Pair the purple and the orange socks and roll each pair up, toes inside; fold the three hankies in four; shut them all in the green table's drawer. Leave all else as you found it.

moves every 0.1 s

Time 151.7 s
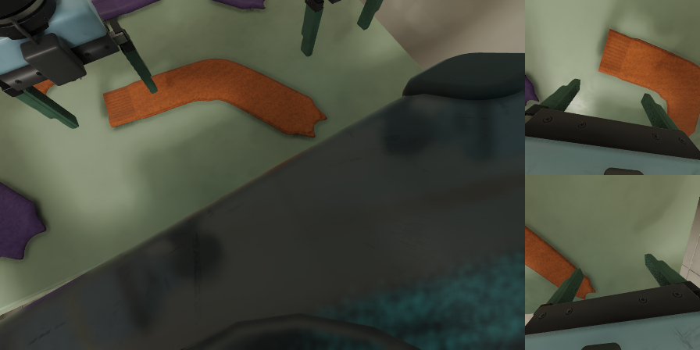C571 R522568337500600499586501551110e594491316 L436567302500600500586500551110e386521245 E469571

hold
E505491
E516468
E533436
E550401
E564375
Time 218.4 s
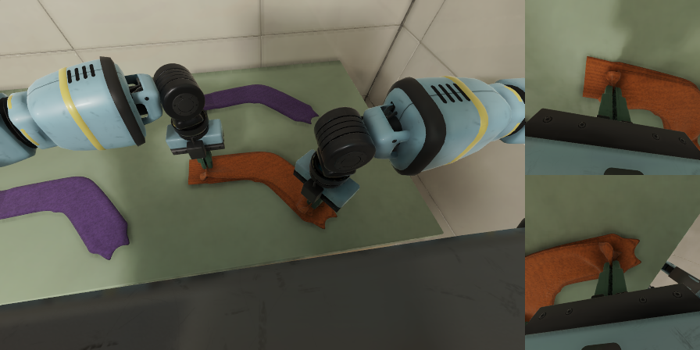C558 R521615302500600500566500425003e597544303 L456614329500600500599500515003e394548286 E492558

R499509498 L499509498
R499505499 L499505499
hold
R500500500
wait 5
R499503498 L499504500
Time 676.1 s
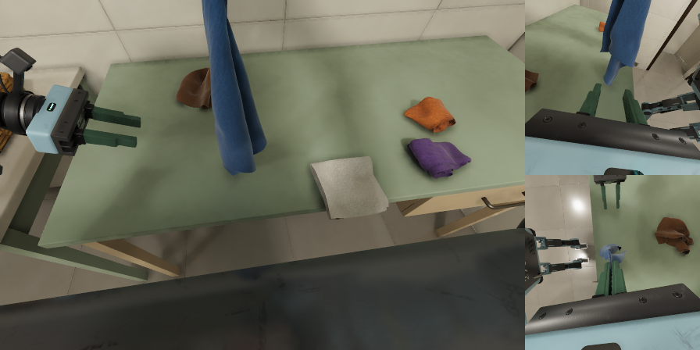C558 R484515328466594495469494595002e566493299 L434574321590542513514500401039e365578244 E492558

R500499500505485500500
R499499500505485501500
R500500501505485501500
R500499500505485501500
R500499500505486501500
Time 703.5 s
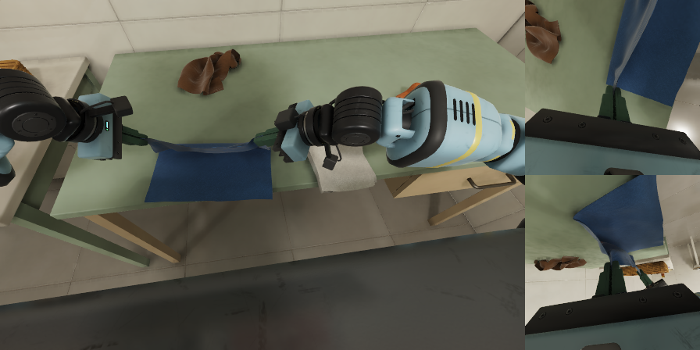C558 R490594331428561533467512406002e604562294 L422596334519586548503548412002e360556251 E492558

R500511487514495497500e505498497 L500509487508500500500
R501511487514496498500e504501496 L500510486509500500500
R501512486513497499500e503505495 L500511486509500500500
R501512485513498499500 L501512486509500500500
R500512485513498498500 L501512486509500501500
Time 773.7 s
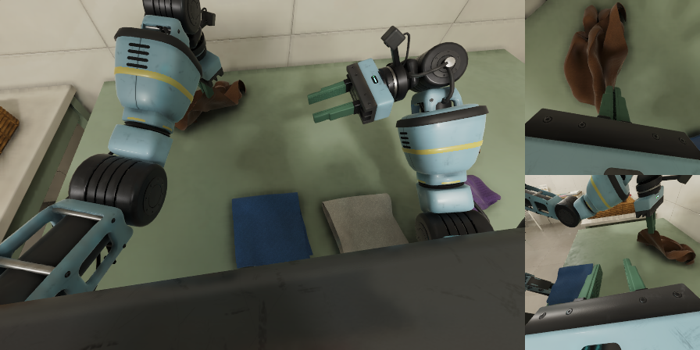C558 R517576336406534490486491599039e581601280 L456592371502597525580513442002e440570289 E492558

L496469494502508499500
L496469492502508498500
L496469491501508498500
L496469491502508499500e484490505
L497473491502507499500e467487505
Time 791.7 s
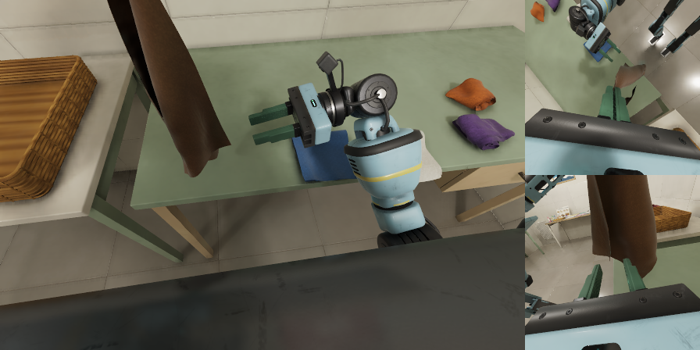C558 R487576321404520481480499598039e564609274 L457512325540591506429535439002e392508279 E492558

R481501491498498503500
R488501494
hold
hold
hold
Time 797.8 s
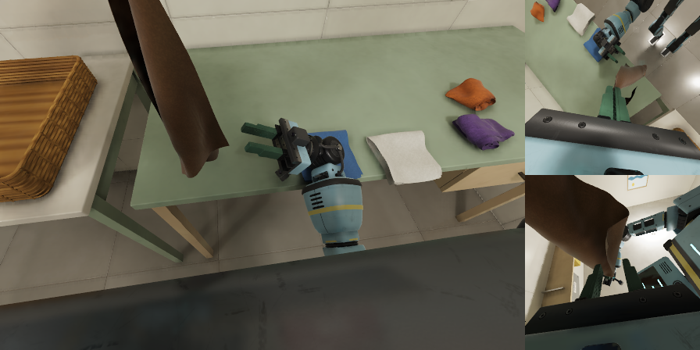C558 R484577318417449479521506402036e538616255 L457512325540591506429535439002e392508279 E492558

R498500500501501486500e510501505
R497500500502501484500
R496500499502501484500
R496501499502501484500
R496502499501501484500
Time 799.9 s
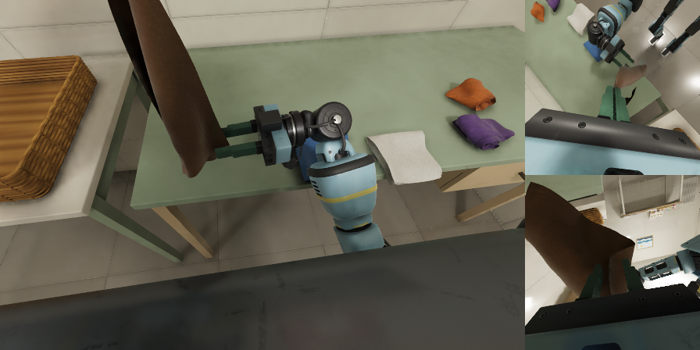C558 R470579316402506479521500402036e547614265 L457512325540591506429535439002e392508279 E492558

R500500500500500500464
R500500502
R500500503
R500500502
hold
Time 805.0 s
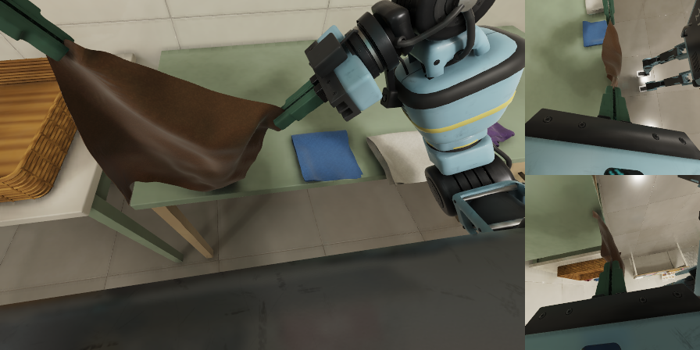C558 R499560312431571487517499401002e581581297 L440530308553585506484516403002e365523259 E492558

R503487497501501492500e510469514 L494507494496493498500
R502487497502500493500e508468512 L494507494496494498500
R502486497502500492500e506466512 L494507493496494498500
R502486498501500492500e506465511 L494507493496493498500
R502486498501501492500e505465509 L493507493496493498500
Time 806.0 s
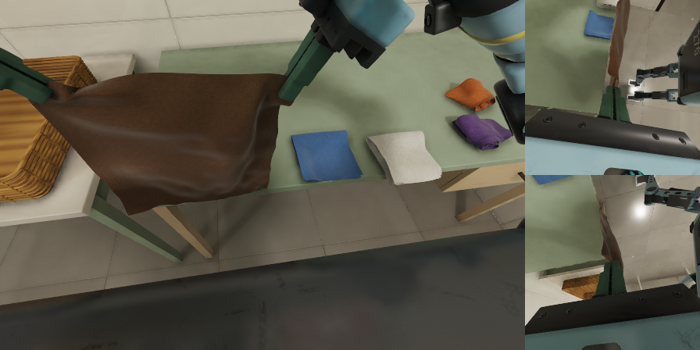C558 R500545310455589493514499401002e585544308 L434538300558581508509503400002e356529247 E492558

R497486497502500493500e491473504 L494507494496494498500
R498491498501500496500 L496505496498496499500
R499497499 L499501499
R500500500
R500500500500500500500
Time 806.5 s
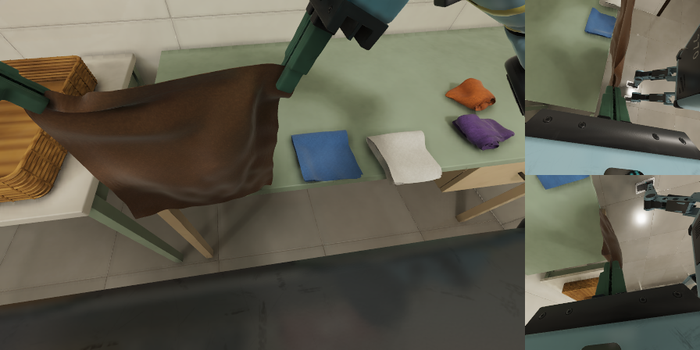C558 R499542309460591494514500401002e583537309 L433539299558581508514500401002e355530243 E492558

R500500500
hold
hold
hold
hold
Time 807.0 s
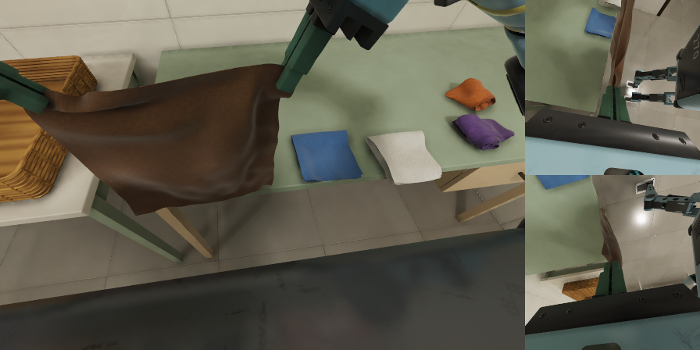C558 R499542309460591494514500401002e583537309 L433539299558581509514500401002e355530243 E492558

hold
hold
hold
hold
hold
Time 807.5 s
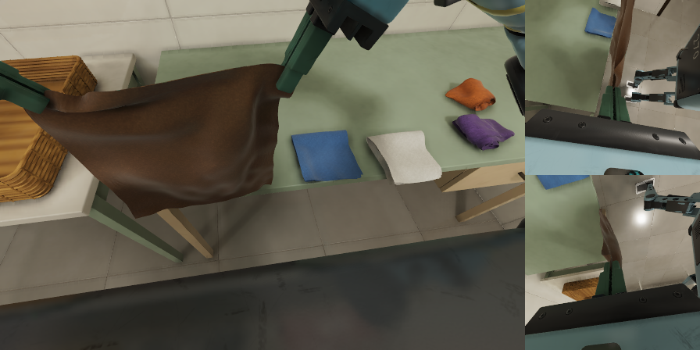C558 R499542309460591494514500401002e583537309 L433539299558581509514500401002e355530243 E492558

hold
hold
R501507500 L498507500
R502514501 L497514500
R503517501 L497517500
R503516501 L497516501
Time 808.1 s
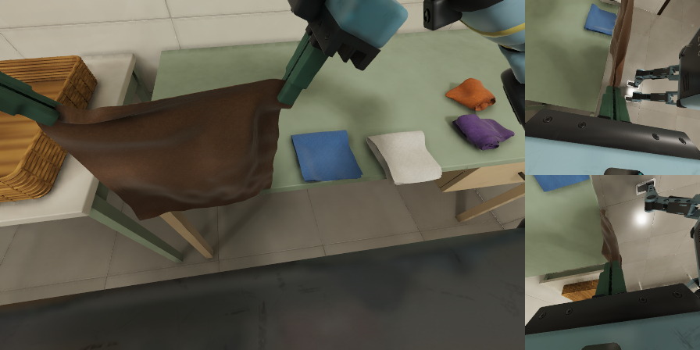C558 R500547309460591494514500401002e584540308 L432545299558581508514500401002e354532242 E492558

R502517501 L498516501
R501517501 L498517501
R501519501 L499518501
R501520501 L499520501
R500521502 L499521501e497503493
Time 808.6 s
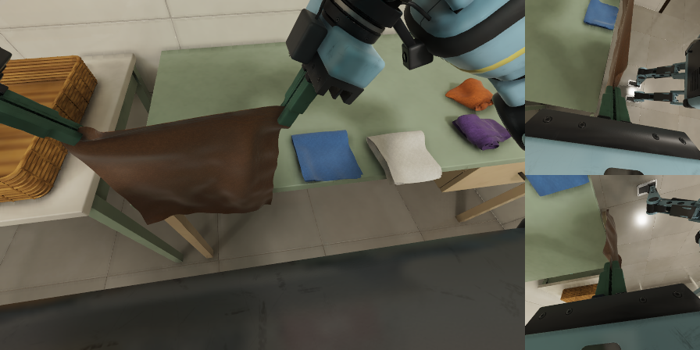C558 R501556309460591494514500401002e587546307 L431553300558581509514500401002e353535239 E492558

R500520502 L499521501499499500500
R500515501 L499515501
R500511502 L500512502
R499505507 L499505506
R499501512 L498500511
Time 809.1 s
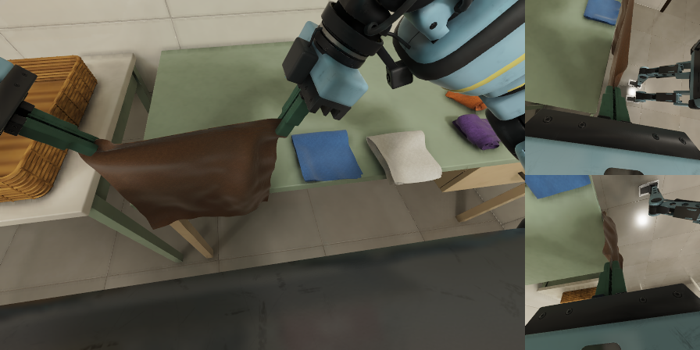C558 R500564312460591494514500401002e588551306 L431561302558581508515500401002e352537238 E492558

R498498518 L497498518
R497497523 L497498523
R496497525 L496498525
R496498526501500500500 L496498525
R496499525 L496500525501500501500
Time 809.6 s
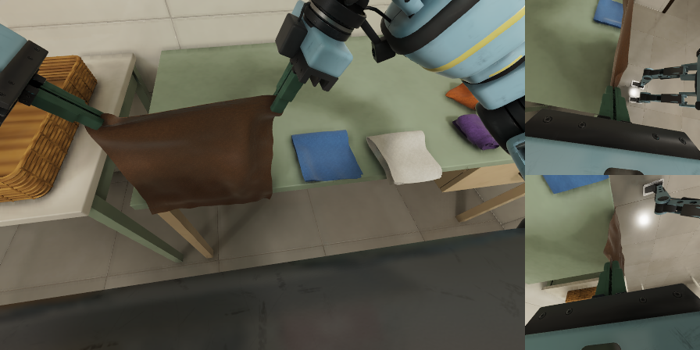C558 R499563324460592494515500401002e585549307 L429560314558581508514500401002e356537247 E492558

R497502524502501500500 L496503524502500501500
R497505524 L497505524e506500512
R496506524502500501500 L497507524502499500500e506499511
R496507524502500501500 L496508523
R497508523502500500500 L496509522502500501500
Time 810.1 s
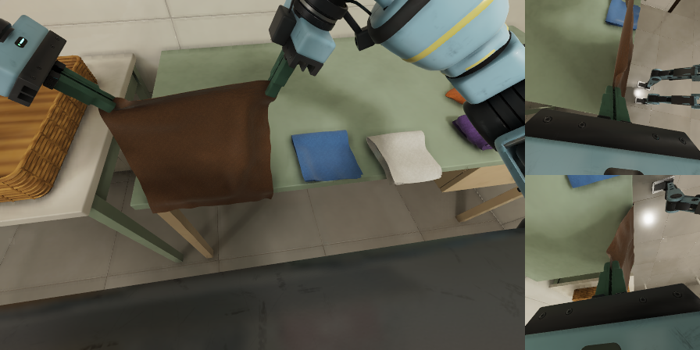C558 R497566337460591496514502401002e581549309 L427563326558581510515502401002e360537254 E492558

R498510521502500500500 L497510520502500501500
R497510520 L497510519
R497511518502501501500 L497511518502499500500
R498512517503501500500 L497512517502500500500
R498514517503500500500 L498513517502500500500
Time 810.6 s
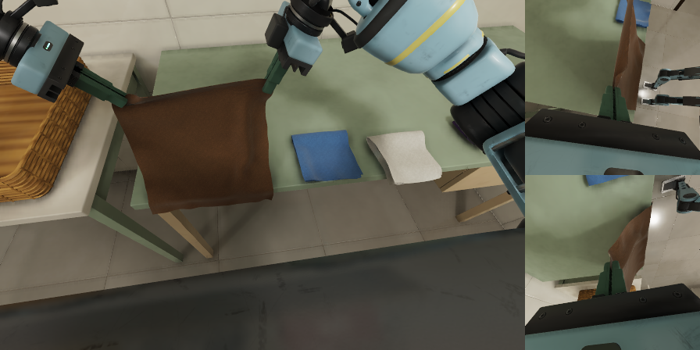C558 R495571346459591499514505401002e578551309 L426569335558581513514505401002e363540260 E492558

R497514517 L498514517502500501500
R498514517502500501500 L497515516502499501500
R498514516 L497515516502499500500
R498515516502500500500 L497515516502500500500
R498515516503500500500 L498515516502500501500
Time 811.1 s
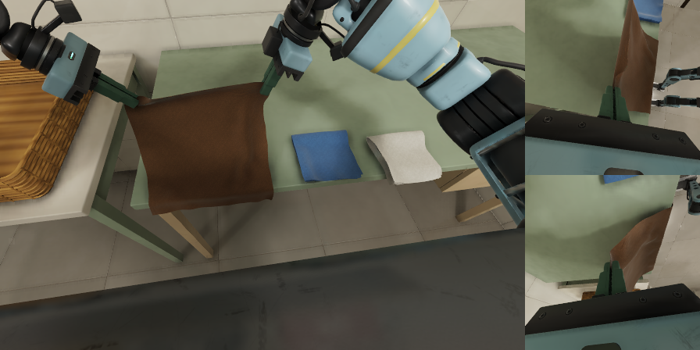C558 R494580355459591502515509401002e574554310 L424577345557581516514509401002e367544264 E492558

R498514516 L498515515502499501500e506502507
R498514516502501500500 L498515515
R498514516502500500500 L497515515502500500500
R498516515502500500500 L497516515502500500500
R498516515502500501500 L497516515502500501500
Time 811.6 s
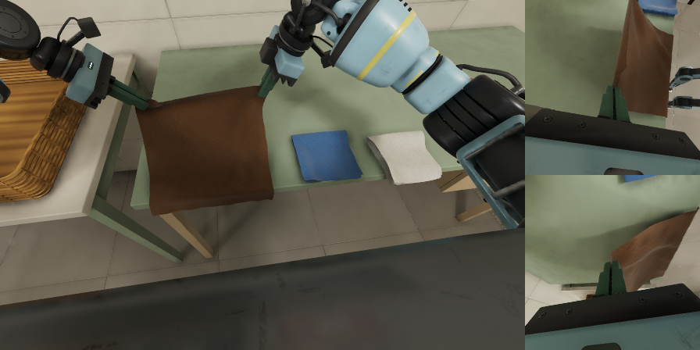C558 R493588363459591505515512402002e571556310 L423585352557580518514512402002e371547269 E492558

R498515514502500501500 L498514514502500501500
R499509509502500500500 L499509508
L499503503501499500500
hold
L500500499
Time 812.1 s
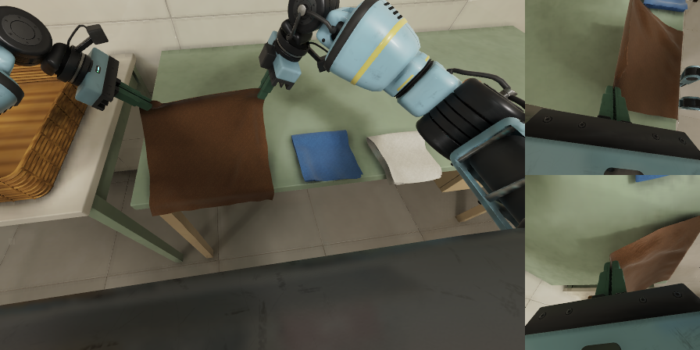C558 R492592366458591507515514402002e569557310 L423589356556580520515514402002e373549271 E492558

hold
hold
hold
R500500500
hold
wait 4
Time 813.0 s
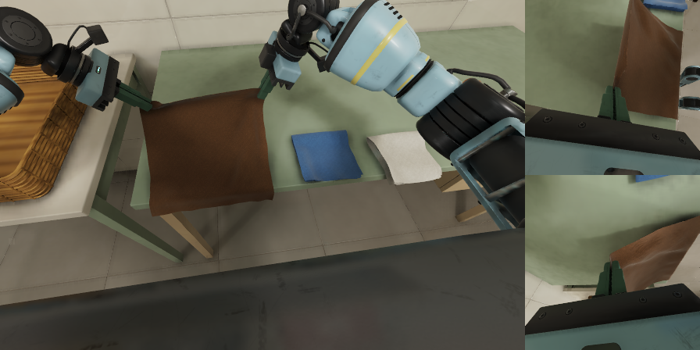C558 R492592366458591507515514402002e569557310 L423589356556580520515514402002e373549271 E492558

R499500504 L499500505
R499500508501501501500 L499500509501500500500
R499500510502501501500 L499500511502500500500
R499500509 L499501511
R498500508502500500500 L499501510502500501500
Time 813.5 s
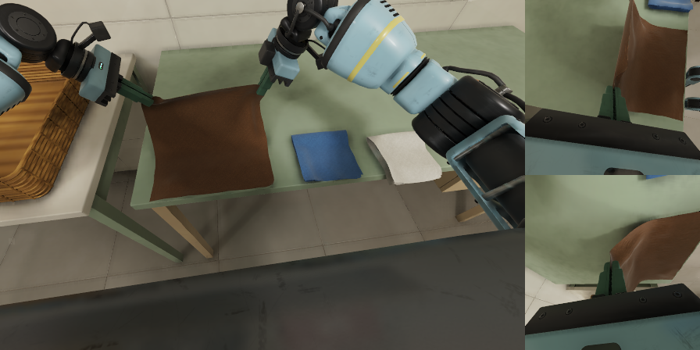C558 R492592371458590509514516402002e567556311 L422589361557580521514516402002e376549274 E492558

R498501508502500501500 L498501509502500501500
R499503509504500501500 L498503509503500501500
R499505509505500501500 L499506509504500500500
R499509509505500500500 L498509509505500500500
R499512509505501501500 L498511509505500501500
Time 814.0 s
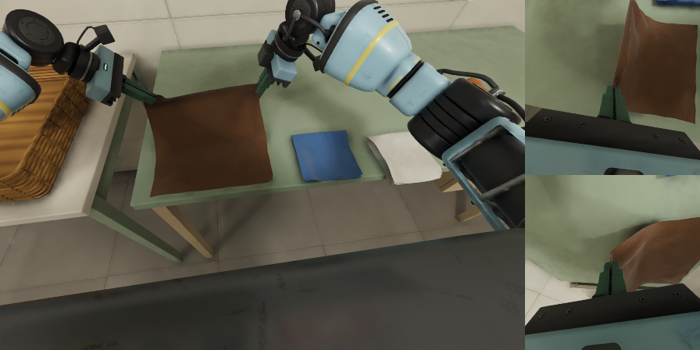C558 R491595375457589515514523404002e565557311 L422592366556579526513523404002e378551275 E492558

R498514509505501501500 L499514508505500501500
R499514508504500501500 L499515507505499501500e500506500
R500510505 L499510504e499501500
R500504502501500500500 L500503501501500500500
R500499500
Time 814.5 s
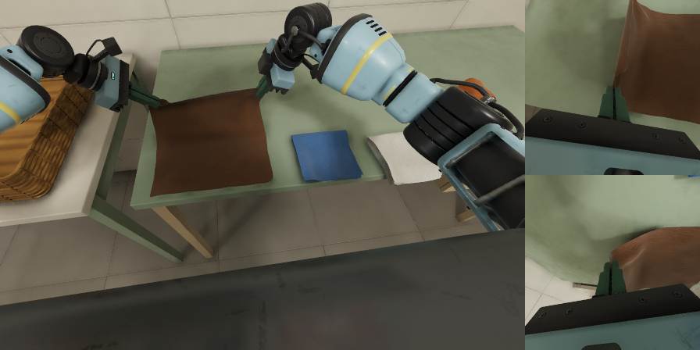C558 R491600378456588519513527405002e565560310 L421597368555578530514528405002e379552275 E492558

L500500500
hold
hold
hold
R501490493499500500500 L501491493498500500500
R502481487497500499500 L502481486496500500500
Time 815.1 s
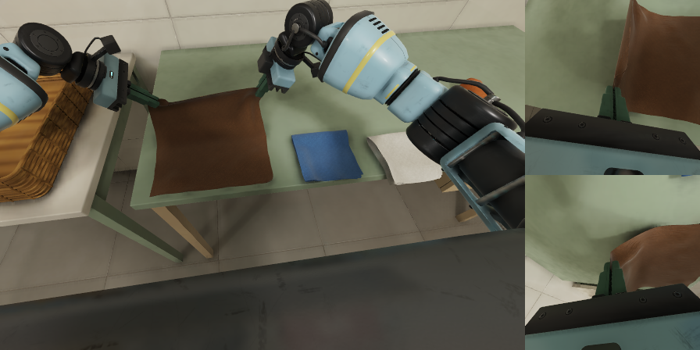C558 R491597376456588518513526404002e566560310 L422595366555578529514526404002e378552275 E492558

R503476484495500499500 L501476483496500499500
R503478482495499499500 L502478482495500499500
R503477481495499499500 L502477482495500499500
R503477480495500499500 L503476480495500499500
R503476479496500499500 L503476478496500499500
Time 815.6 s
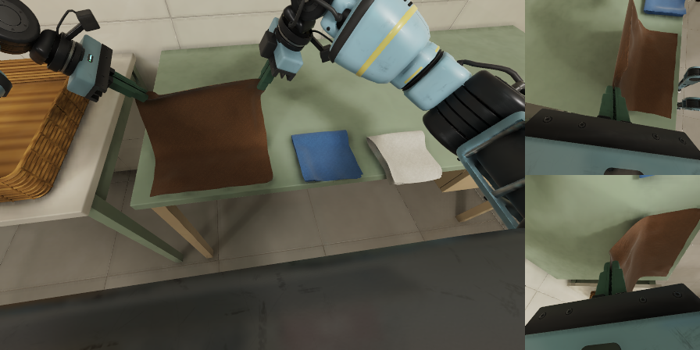C558 R492584366458590510514518403002e570555310 L423582356556580522514517403002e373546270 E492558

R503476478496500500500 L503476478496500500500
R504475476496500500500 L503475477496500500500e489486489
R504475475496500500500 L503474476496500499500e489485489
R504474474496500499500 L503474474496500499500
R504476473496500499500 L503475474497500499500
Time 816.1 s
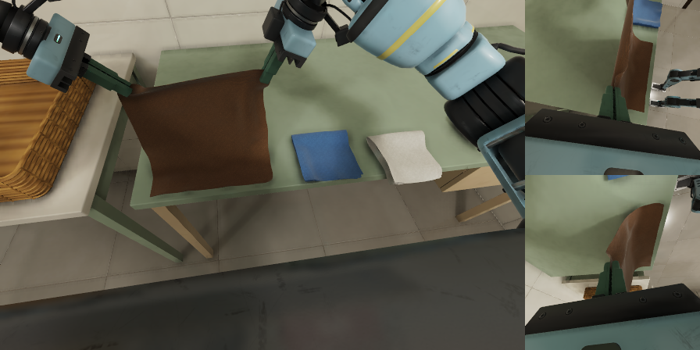C558 R494570353459591504514511402002e575550310 L425568343557580517515511402002e366540264 E492558

R504477473496499499500 L504476474497500500500
R504478473496499500500 L504478474496501500500
R504478473497500500500 L504477474496501500500
R504478473497500500500 L503477473497500499500
R504477473497500499500 L503477473498500499500
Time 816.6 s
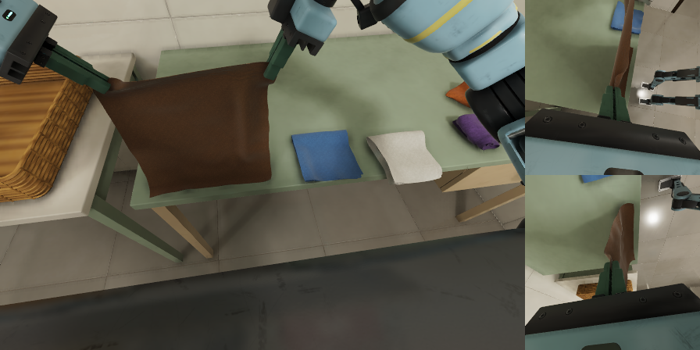C558 R496559340459591500514506401002e579546310 L427557330557581513515506401002e362536258 E492558

R504478472497500499500 L503477473498500500500e493490488
R504479472497500500500 L504479473497500500500e494490489
R504482473497500500500 L504482474497500500500e495491490
R504487474 L504486475497501499500e494493488
R504491475498499500500 L503491475497501499500e494496488
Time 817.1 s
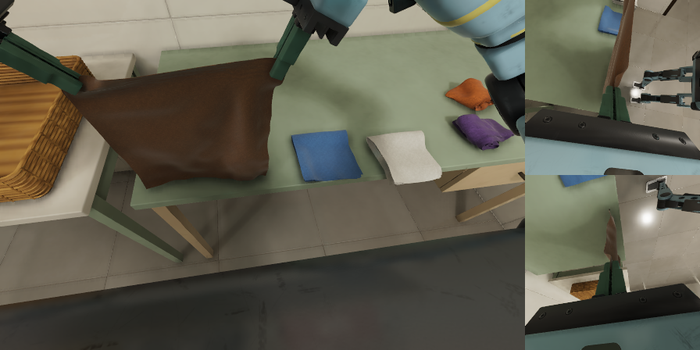C558 R498549324460591496514502401002e581541309 L429546315558581509514501401002e358531251 E492558

R504496476498499500500 L503497475
R504499476 L503499476
R504501476 L503500476
R503501477499500500500 L503500477
R503500482 L502500482
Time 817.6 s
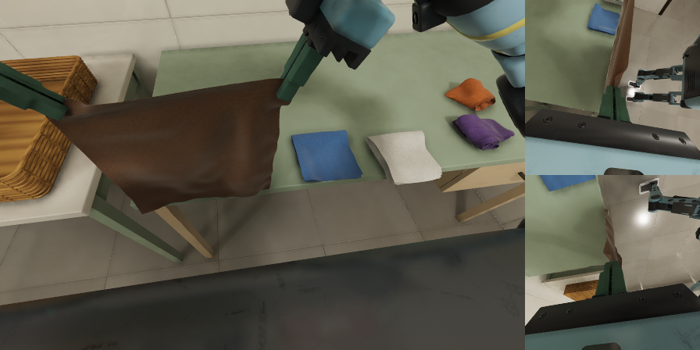C558 R500548313460591495514501401002e584542308 L431546303558581509514500401002e355532243 E492558

R502501487 L501501488
R501506493 L501505493
R500511497 L500511497
R500517499 L500518499
R501521500 L500522500
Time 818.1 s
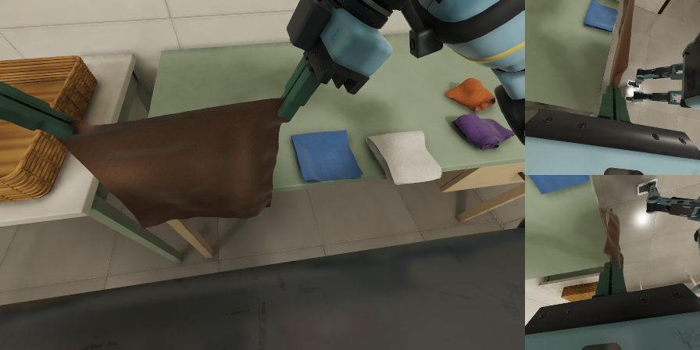C558 R500554309460591495514500401002e586544307 L431552299558581508514500401002e353534240 E492558

R501520500 L500519500
R500515501 L500514500
R499508505 L499508504
R498502511 L498503511e502498506
R497500519 L497501519e504496511
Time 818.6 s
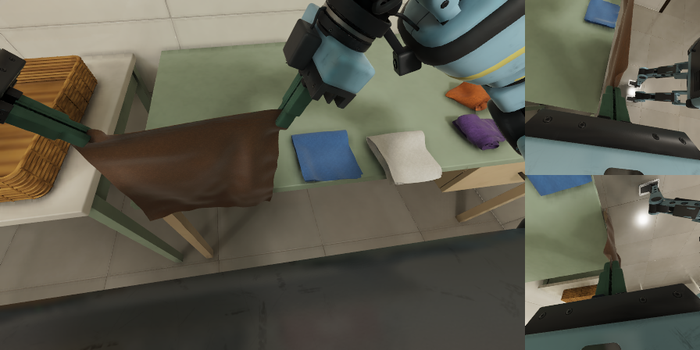C558 R500559312460591494515500401002e587548307 L431557302558581508514500401002e353535240 E492558

R497500525 L496500525
R497499528 L496500527
R496499528 L496500527
R496500526501500500500 L496501526501499501500
R496502524502501500500 L496503524
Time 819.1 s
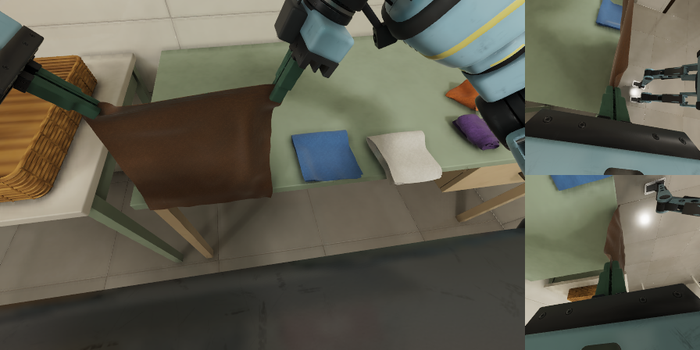C558 R498559326460591495515501401002e583548308 L429557317558581509514500401002e357535249 E492558

R497505523502501500500 L497505523502500500500
R497507523502500500500 L497507523502500500500
R497508524 L496508523
R496509524502500501500 L496510523502500501500
R496512524 L497512524e507502511
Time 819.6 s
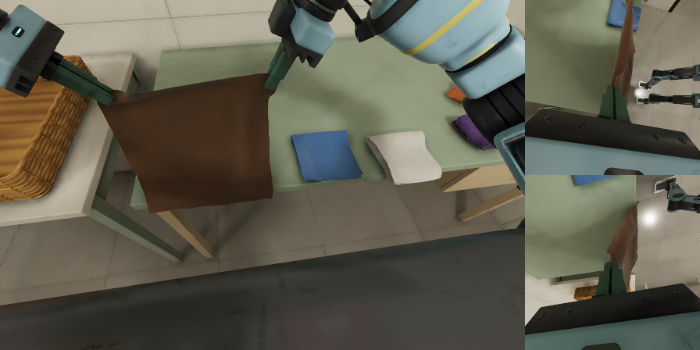C558 R496564339459591498514504401002e580548309 L427562329558581511514503401002e361537256 E492558

R497514524502500500500 L497514524502499500500e507502511
R497517525503500500500 L497517525503499500500
R496518524503500500500 L496520524503500501500
R496520523503501501500 L496522523502500501500
R497522523503501501500 L497522522502500500500
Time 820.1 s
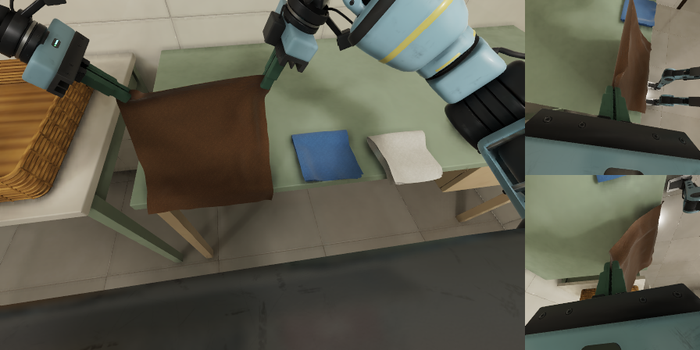C558 R495572350459591501514508401002e576551310 L425570340557581514514507401002e366540263 E492558

R497522521503500500500 L497522520503500500500
R497522521504500500500 L497522520504499501500
R497522520504500501500 L497523519505499501500
R498523518504500501500 L498523517504500501500
R498522516504500501500 L497522515504500501500e506507506
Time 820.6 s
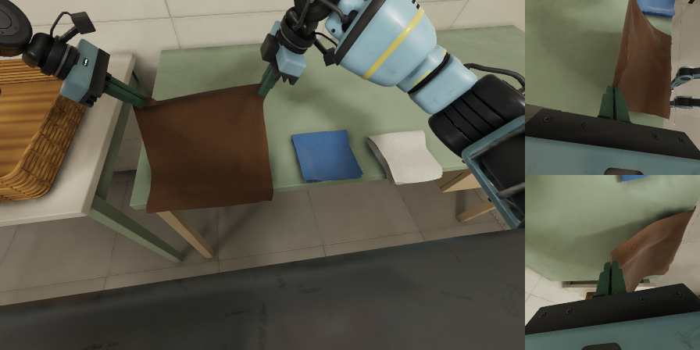C558 R493585361458591507514514402002e572556310 L424582351557580519514514402002e370546267 E492558

R498520513504500501500 L498521513504499501500e504506503
R498518511505500500500 L498519510505499500500e502507501
R499516508505501500500 L499516507504500500500
R500509504 L499509504503500501500
hold
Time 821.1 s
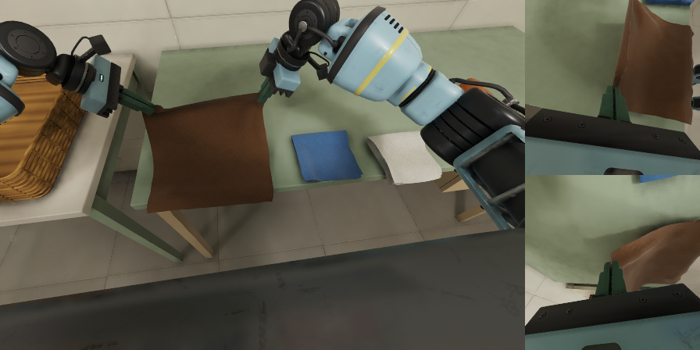C558 R492594366458590513514521403002e572560309 L423592356556579525514521403002e371550268 E492558

hold
hold
R499505503502500501500 L499506502502500500500
R499511506504500501500 L499512505503500500500
R499514505505500501500 L499514505504500500500
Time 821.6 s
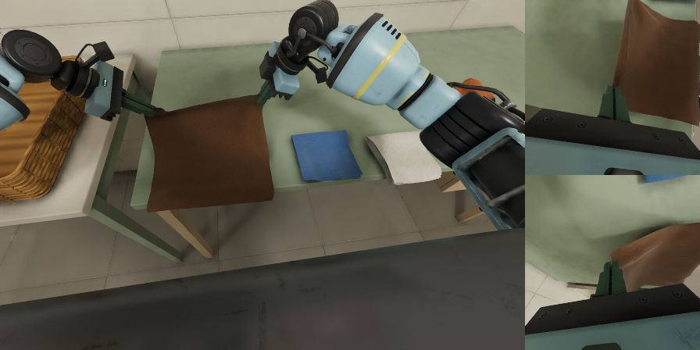C558 R492597368457589517514525404002e572561309 L423595357556578527514524404002e371551268 E492558

R499511503505500501500 L500510503505500501500
R500506501 L500506501
hold
hold
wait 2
R501501496504500502500 L500500498504500502500
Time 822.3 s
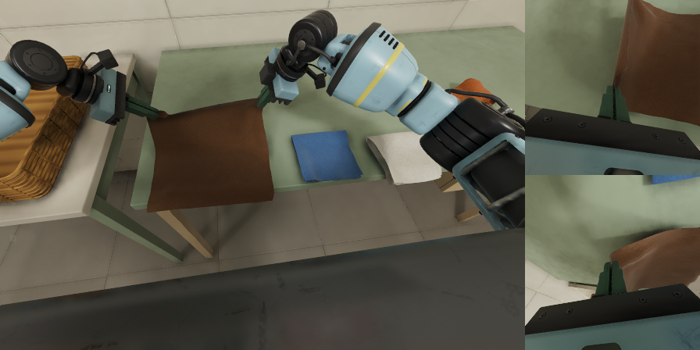C558 R492600368456588519514528405002e573563308 L423598358555578530513527405002e371553267 E492558

R502501491508500504500 L501501495508500503500
R503501486510500505500 L501501492510499504500
R502500485509500505500 L502501491510499504500
R502502484509499505500 L502502489509500504500
R502503484509499505500 L502502488509500504500
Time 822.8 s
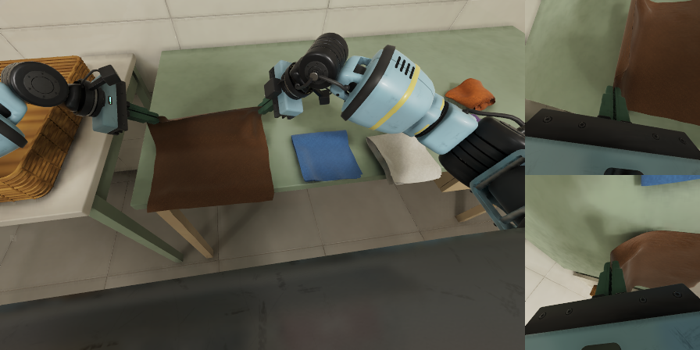C558 R493600362449580533511544411002e584569302 L424598354549576543511543411002e365554260 E492558

R502504481509499505500 L502503485510499505500
R501504479508498504500 L502504481510498504500
R501505476508498504500 L501506476510498504500
R501506475508498504500 L500506474510498504500e486498475
R501507475508498504500 L501507473510498504500
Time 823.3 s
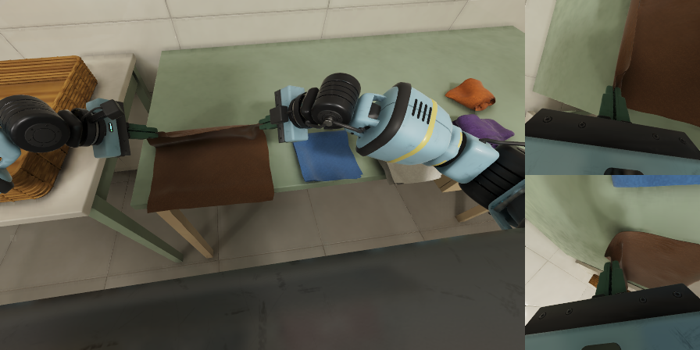C558 R494603350443570543509558419002e594576294 L424601343542570558510560420002e358553248 E492558

R501506476508498504500 L501507474510499504500
R501507476507498504500e514509484 L501508476509499503500
R501508477507498503500 L501508477508498502500
R501508477506498502500 L501508477508498502500
R502508477506499502500 L501508477508499503500
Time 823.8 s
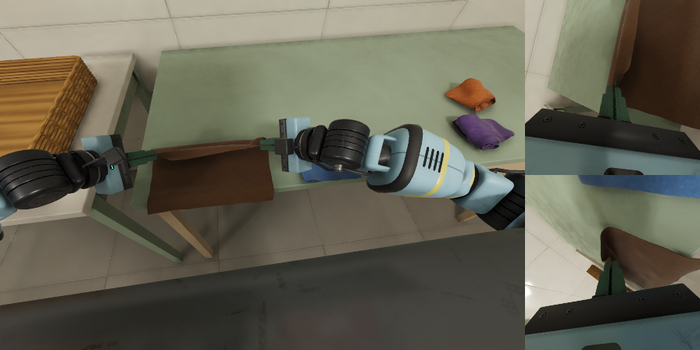C558 R494607337437560550509569428002e601582286 L425605329537562570509572431002e354556236 E492558

R502507478506499502500 L501508478508499503500
R502507480506499502500 L501507480508499502500
R502507482505499502500 L501507481507499501500
R502507482504500501500 L502507482506499501500
R502506483503500500500 L502507483505500501500
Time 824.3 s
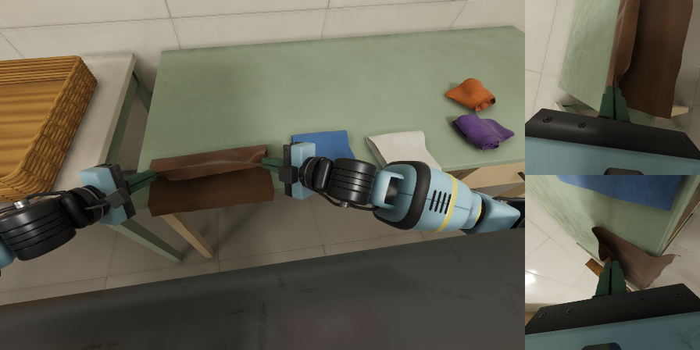C558 R495610326435553554507576435002e605588277 L426609318534553578507581441002e352560226 E492558

R501506484503500500500e497527472 L501506485504500501500
R501505486504500501500e488543456 L501506486504500501500
R503505488504501501500e482546448 L501506487504500500500
R504505490503501500500e481536452 L501505488504500500500
R503505492503501500500e481527458 L501504490503500500500
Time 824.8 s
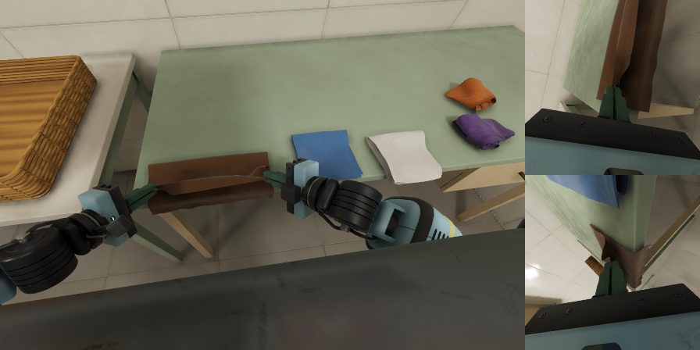C558 R496613319434550557507579439002e599606256 L427611311534548581506585448002e352562220 E492558

R502504493503501500500e482521463 L500504492502500501500
R502504493503501500500e483518466 L500504493502499501500
R502503494e485514471 L500504494503499500500
R502503496502500500500e488510476 L500503495
R501502498502500500500 L500502497501500500500
